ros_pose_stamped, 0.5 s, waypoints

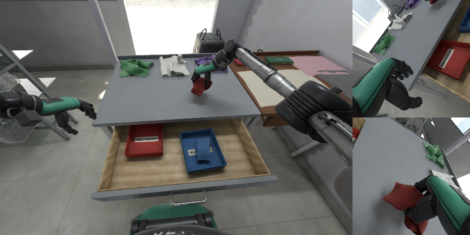R 676 -181 863, -1 0 -100, 46 89 0, 17, tips 15 30 124, 21 61 125, 4 63 125, -12 57 122, -28 59 109. L 440 295 903, 0 0 -100, -87 50 0, 60, tips 15 -10 125, 21 -84 125, 4 -84 125, -12 -85 121, -28 -87 109. Base. Head -5 42. Camera 147 -7 1266, 63 -6 -77, -9 -100 1
right_pose: {position: {x: 0.6763, y: -0.1814, z: 0.8627}, orientation: {x: -0.237, y: -0.972, z: 0.000, w: 0.003}}
right_gripper: {position: 0.0172}
right_thumb: {thumb_x: 0.0153, thumb_y: 0.0297, thumb_z: 0.1236}
right_index: {index_x: 0.0213, index_y: 0.0613, index_z: 0.1251}
right_middle: {middle_x: 0.0043, middle_y: 0.0626, middle_z: 0.1250}
right_ring: {ring_x: -0.0124, ring_y: 0.0574, ring_z: 0.1219}
right_little: {little_x: -0.0275, little_y: 0.0590, little_z: 0.1094}
left_pose: {position: {x: 0.4399, y: 0.2946, z: 0.9029}, orientation: {x: 0.501, y: -0.865, z: 0.000, w: 0.002}}
left_gripper: {position: 0.0597}
left_thumb: {thumb_x: 0.0152, thumb_y: -0.0095, thumb_z: 0.1246}
left_index: {index_x: 0.0208, index_y: -0.0842, index_z: 0.1253}
left_middle: {middle_x: 0.0038, middle_y: -0.0843, middle_z: 0.1254}
left_ring: {ring_x: -0.0125, ring_y: -0.0845, ring_z: 0.1212}
left_little: {little_x: -0.0277, little_y: -0.0871, little_z: 0.1093}
base: {forward: 0.0000, left: 0.0000, turn_left: 0.000}
head: {pan: -0.087, tilt: 0.734}

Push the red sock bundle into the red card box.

right_pose: {position: {x: 0.6715, y: -0.1759, z: 0.8649}, orientation: {x: -0.247, y: -0.969, z: 0.000, w: 0.004}}
right_gripper: {position: 0.0162}
right_thumb: {thumb_x: 0.0153, thumb_y: 0.0302, thumb_z: 0.1236}
right_index: {index_x: 0.0208, index_y: 0.0603, index_z: 0.1245}
right_middle: {middle_x: 0.0043, middle_y: 0.0625, middle_z: 0.1247}
right_ring: {ring_x: -0.0124, ring_y: 0.0572, ring_z: 0.1219}
right_little: {little_x: -0.0275, little_y: 0.0595, little_z: 0.1093}
left_pose: {position: {x: 0.4399, y: 0.2947, z: 0.9028}, orientation: {x: 0.501, y: -0.865, z: 0.000, w: 0.002}}
left_gripper: {position: 0.0598}
left_thumb: {thumb_x: 0.0152, thumb_y: -0.0094, thumb_z: 0.1245}
left_index: {index_x: 0.0208, index_y: -0.0844, index_z: 0.1253}
left_middle: {middle_x: 0.0038, middle_y: -0.0844, middle_z: 0.1255}
left_ring: {ring_x: -0.0124, ring_y: -0.0842, ring_z: 0.1212}
left_little: {little_x: -0.0276, little_y: -0.0871, little_z: 0.1093}
base: {forward: 0.0001, left: 0.0000, turn_left: 0.000}
head: {pan: -0.088, tilt: 0.736}
